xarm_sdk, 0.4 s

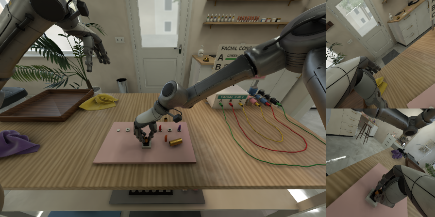R 449 95 64, -3 5 -100, -21 98 5, 8, tips 16 37 135, 25 62 135, 6 60 135, -11 56 131. L 607 294 330, 0 0 -100, -100 0 0, 104, tips 9 10 133, 25 -112 135, 7 -113 135, -11 -113 131. Camera 143 5 449, 81 4 -59, 5 -100 0
right.set_servo_cartesian([449.3, 94.9, 64.1, 177.0, -1.0, -168.1])
right.set_gripper_position(65)
right.move_thumb(16.3, 37.0, 134.6)
right.move_index(25.0, 62.4, 135.4)
right.move_middle(6.1, 59.9, 135.2)
right.move_ring(-11.2, 55.6, 131.5)
left.set_servo_cartesian([607.1, 293.9, 330.5, 179.9, -0.1, -90.0])
left.set_gripper_position(850)
left.move_thumb(8.8, 9.9, 133.1)
left.move_index(24.9, -112.5, 134.8)
left.move_middle(6.5, -112.6, 135.3)
left.move_ring(-11.4, -113.2, 131.3)

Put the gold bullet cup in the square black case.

right.set_servo_cartesian([447.3, 95.8, 63.5, 176.6, -0.7, -219.6])
right.set_gripper_position(0)
right.move_thumb(16.3, 44.4, 132.6)
right.move_index(24.7, 58.9, 134.5)
right.move_middle(6.0, 56.0, 133.5)
right.move_ring(-11.2, 56.4, 131.5)
left.set_servo_cartesian([607.0, 294.6, 330.4, 180.0, 0.0, -90.0])
